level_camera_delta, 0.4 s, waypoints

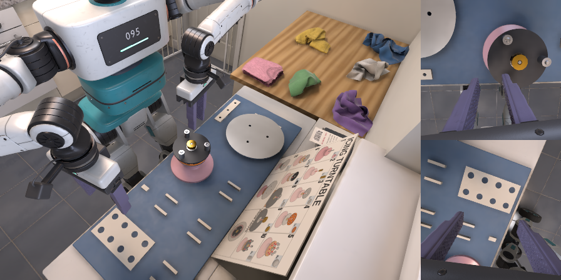R -215 542 252, 1 100 0, -90 0 45, 90. L -21 571 530, -2 100 -1, -50 -1 -86, 38. Base. Camera 746, 3 78 62, 100 -4 0

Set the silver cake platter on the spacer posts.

R575511562504511498500 L573519536500466503553
